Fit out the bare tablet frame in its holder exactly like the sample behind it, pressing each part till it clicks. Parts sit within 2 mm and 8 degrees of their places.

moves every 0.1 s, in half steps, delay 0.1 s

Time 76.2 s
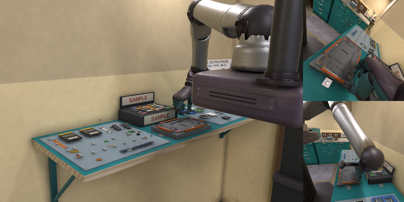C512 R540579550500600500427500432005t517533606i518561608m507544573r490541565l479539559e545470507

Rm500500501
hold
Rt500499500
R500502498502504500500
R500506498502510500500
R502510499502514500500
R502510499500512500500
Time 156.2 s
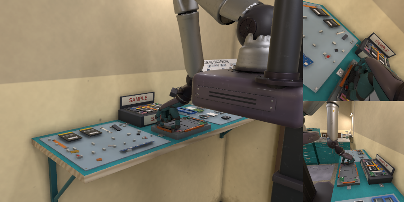C512 R518583513500600500426500567024t516520607i516573608m507544571r490540563l479539557e524446487

R496500499500514500500i501495499m500500497l501501498
R496500499500512500500
Rm500500498r500501498l500501499
hold
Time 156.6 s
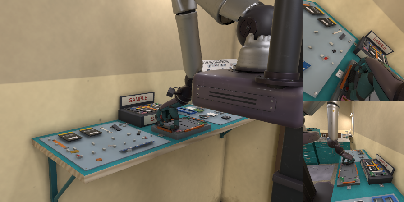C512 R518583513500600500431500572024t516520607i517573608m507544568r490540561l479540555e522446486

hold
hold
Rt501502499i500498499
Rt501500500i500499500
Rt499498500i500502500
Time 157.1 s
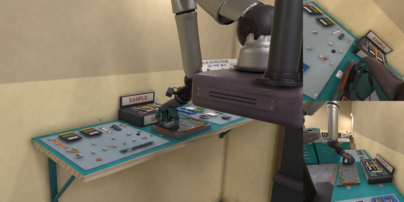C512 R518583513500600500432500573024t516520607i516573608m507544567r490541559l478540554e522446486

Rt499496502i500504500
Rt499496502
Rt500498500i499504500m500500503r500500502l500500502
Rt499499500
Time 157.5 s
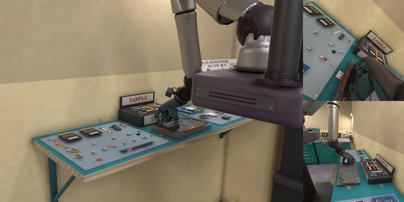C512 R517583513500600500432500573029t515516608i516577608m507544567r490541560l478540554e522446486

Rt499499499
R502496499t500499500r500499501l500499501
R502490499t501499500
R502482500r500500501
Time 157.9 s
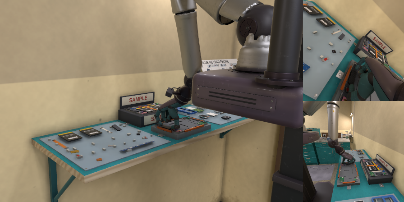C512 R517583513500600500432500573031t515516607i516579608m507544570r491540562l478540556e522445485

R502474500m500499503r500500502l501500501
R502474500l501500502
Rm500500504r500500502
Rr500500502l500500502
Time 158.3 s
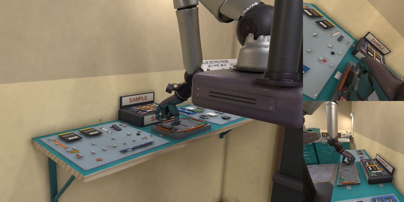C512 R518579513500600500432500573031t515516607i516579608m507543573r491540564l479539558e524442484

R500498498
Rr499500502
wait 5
Rt502510499i501490500
Rt501507499i501492498m500500499r500500499
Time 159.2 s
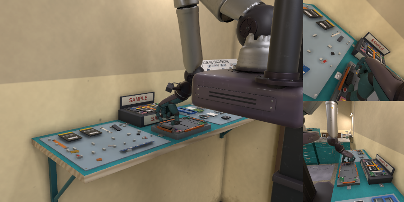C512 R518579513500600500432500573031t515516607i516579608m507544574r490540566l478539559e524442484

R502500500t501501499i501497499m499500500r501500500
Rt500501500i500497500
Ri500497501m500500501
hold
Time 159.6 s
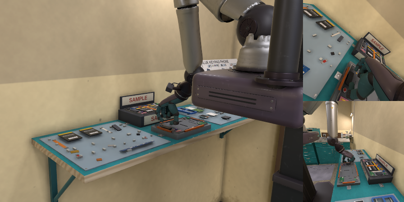C512 R518579513500600500432500573022t516521607i517571607m506544574r491540566l479539559e524442484

Rt500503499i500498499r499500500
Rt501514495i502487494m500500498r499500498l500500499
R500500498t501502500i500499500m500499500r499500500l500499500
R500502498t501506498i501494498m500500499r500500499l500500499
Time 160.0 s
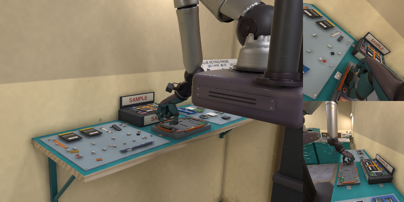C512 R518579513500600500432500573009t517530605i518563605m506544573r490540565l478539559e524442484

R500506498t500494502i499507503m500500501r500500501l501500501
R502508500t500496501
R502508500
R502508500
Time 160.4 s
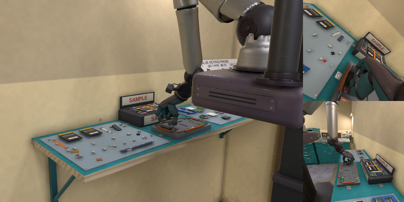C512 R517580513500600500431500573014t517526606i517568607m506543574r490540566l479539560e523443484

hold
R502504499
hold
hold
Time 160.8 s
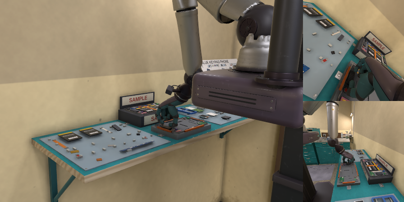C512 R517581513500600500432500573016t517525606i517568607m506543574r490540566l479539560e523444485

hold
R500502498
R500506498502500499500
R500508498
R502508499
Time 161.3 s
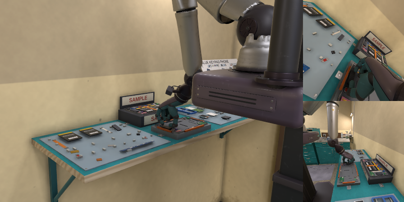C512 R517582513500600500431500573016t517525606i517568607m506543574r490540566l479539560e522445485

R502506499500506500500
R502504499500510502500
R502506499500510500500
R502508499500506500500
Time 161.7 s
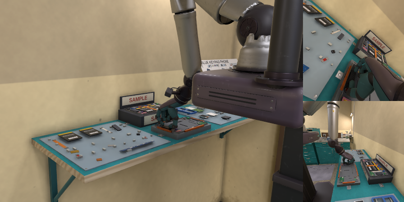C512 R518583513500600500434500575016t517525606i517568607m506543574r490540566l479539560e521446485

R502512499
R502514499
R502518499i499500502
R503522497t500500502i499501503
